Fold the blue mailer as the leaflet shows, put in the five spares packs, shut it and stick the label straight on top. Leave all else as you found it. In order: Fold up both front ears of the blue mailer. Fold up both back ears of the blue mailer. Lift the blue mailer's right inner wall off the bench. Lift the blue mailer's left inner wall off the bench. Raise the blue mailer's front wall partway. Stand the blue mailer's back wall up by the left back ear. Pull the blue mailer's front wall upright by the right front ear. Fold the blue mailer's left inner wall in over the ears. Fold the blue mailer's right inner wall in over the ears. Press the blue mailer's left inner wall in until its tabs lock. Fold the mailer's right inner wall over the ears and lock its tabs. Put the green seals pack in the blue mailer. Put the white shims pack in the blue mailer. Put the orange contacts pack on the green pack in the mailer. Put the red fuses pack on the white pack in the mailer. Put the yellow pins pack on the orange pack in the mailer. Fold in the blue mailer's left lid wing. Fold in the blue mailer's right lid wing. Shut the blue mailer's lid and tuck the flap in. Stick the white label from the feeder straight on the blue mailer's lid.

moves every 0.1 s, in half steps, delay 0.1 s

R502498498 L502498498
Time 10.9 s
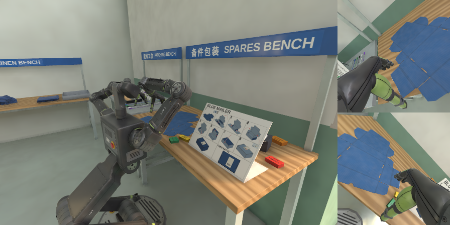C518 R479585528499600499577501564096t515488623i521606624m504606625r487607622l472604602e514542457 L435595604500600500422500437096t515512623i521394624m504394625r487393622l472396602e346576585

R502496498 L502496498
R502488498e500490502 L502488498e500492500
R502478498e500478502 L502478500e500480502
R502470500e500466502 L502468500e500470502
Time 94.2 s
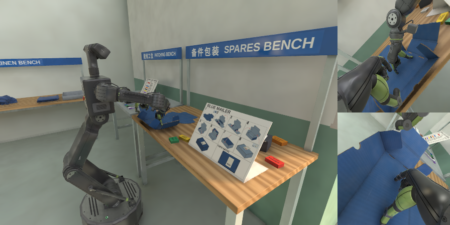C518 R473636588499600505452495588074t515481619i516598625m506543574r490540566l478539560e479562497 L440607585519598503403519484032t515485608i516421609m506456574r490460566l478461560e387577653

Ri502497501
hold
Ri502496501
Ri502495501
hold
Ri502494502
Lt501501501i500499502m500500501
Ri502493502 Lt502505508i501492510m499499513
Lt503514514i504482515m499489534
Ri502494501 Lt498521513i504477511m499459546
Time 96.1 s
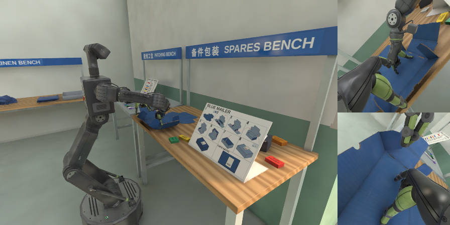C518 R473636588499600505452495588075t515481619i515598625m506543574r490540566l478539560e479562497 L440607585519598503403519484096t516512623i524394624m507394626r490460566l478461560e387577653

hold
L502498504500502502500t499492501i500506501m500504500
L514492523498514504500t499484501i500516501m500511500
L528486547495528508500t500485501m500511500
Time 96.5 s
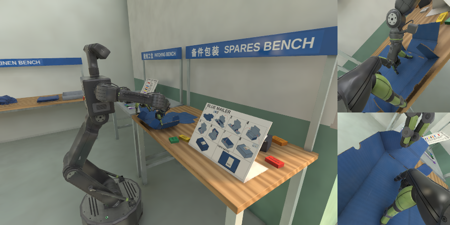C518 R473636588499600505452495588074t515481619i515597626m506543574r490540566l478539560e479562497 L442606586518598502402518488089t515504624i524402625m507399626r490460566l478461560e384575655

Ri502495501 L535482559495536508500t500488500i500512500m500511500
Ri502496501 L537480561493540507500t500488500i500512500m500512500
L539484560493540507500t500486500i500512500m500512500
Ri502497501 L541486560493538507500t500487500i500512500m500512500e466454523
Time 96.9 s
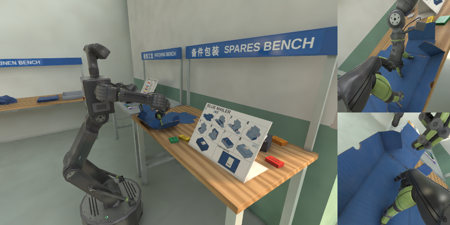C518 R473636588499600505452495588074t515481619i515597626m506543574r490540566l478539560e479562497 L450603598511599495402511515056t515487625i524419625m507414626r490460566l478461560e372565664

L539488560493538507500t500491500i500505500m500512500
Ri502498500 L539490560493538507500t500498500i500505500m500507500
L539494558493538507500t500498500i500504500m500506500
Ri502499500 L539496558493538507500i500503500m500502500
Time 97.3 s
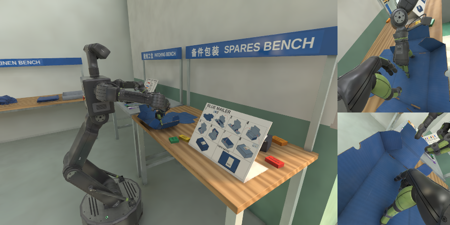C518 R473636588499600505452495588074t515481619i515598626m506543574r490540566l478539560e479562497 L457602609503599489408507538040t515480625i524426625m507425626r490460566l478461560e370560666

L539500558494538505500t501491498i499505499m500505498r500499498l501500498
Ri502498501 L537504555494538505500t500497499i500502499m500502499r500499500l501500500
L537506555495538508500t500501500i500499500m500501500
Ri502497501 L539508556495538508500r500500501l500500501
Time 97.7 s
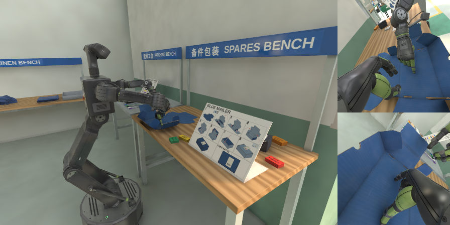C518 R473636588499600505452495588075t515481619i515598626m506543574r490540566l478539560e479562497 L467602623493599485424504565031t515476624i524430625m507428625r490459566l479461559e380561662

L538510553495536508500
L532512549496532506500
Ri502497501 L528510543497528506500
L523508534500522504500
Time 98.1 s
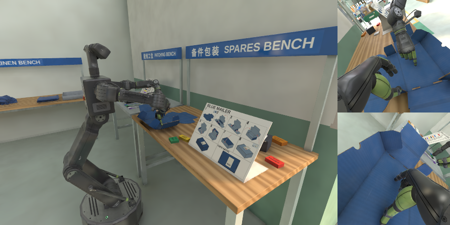C518 R473636588499600505452495588075t515481619i515598626m506543574r490540566l478539560e479562497 L473605632485597484440504580035t515478624i524428625m507428625r490460566l479461559e392561655

Ri502496501 L518508528500518504500
L509506517500512502500
hold
L498506504
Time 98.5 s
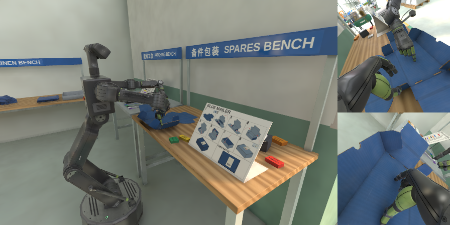C518 R473636588498600505452495588075t515481619i515598626m506543574r490540566l478539560e479562497 L477606637481597484449504586035t515478624i524428625m507428625r490460566l479461559e407557642

L496516504
L496532502
L498540500
L498544500
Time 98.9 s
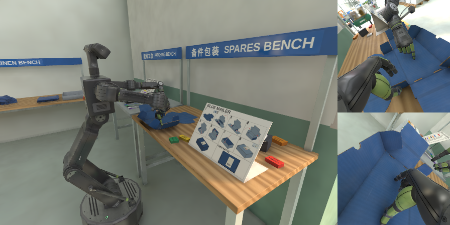C518 R473636588499600505452495588074t515481619i515598626m506543574r490540566l478539560e479562497 L476611637481597485449503586035t515478624i524428625m507428625r490460566l479461559e407559641

L498544500
L498530500
Ri503495501
L496500500
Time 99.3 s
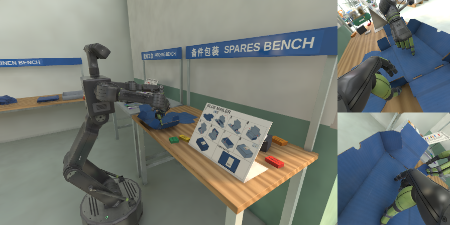C518 R473636588499600505452495588075t515481619i515598626m506543574r490540566l478539560e479562497 L477619637481597485449503586035t515478624i524428625m507428625r490460566l479461559e411561635

hold
Ri502494502
hold
Ri502494502
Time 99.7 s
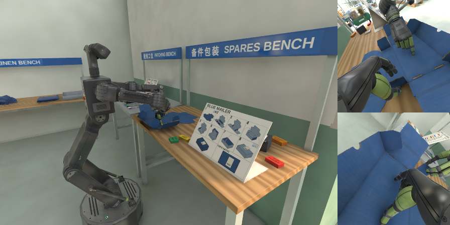C518 R473636588499600505452495588074t515481619i516598626m506543574r490540566l478539560e479562497 L477619637481597485449503586035t515478624i524428625m507428625r490460566l479461559e411562636

hold
L494498499
Ri502495501
Ri502496501
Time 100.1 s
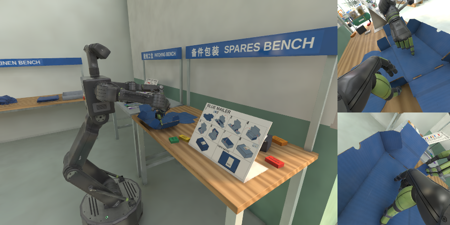C518 R473636588499600505452495588074t515481619i515597626m506543574r490540566l478539560e479562497 L476619637481597485449503586035t515478624i524428625m507428625r490460566l479461559e409562638

Ri502497500 L498498500
Ri502498500
hold
hold
